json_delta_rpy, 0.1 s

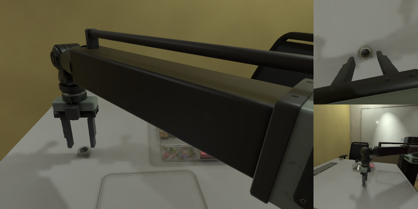R 614 -678 46, 0 1 -100, -100 3 0, 56. Camera 442 -151 404, -9 -91 -40, -100 9 3

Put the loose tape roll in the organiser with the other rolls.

{"arm": {"position": {"x": -1.3, "y": -3.4, "z": -0.3}}}
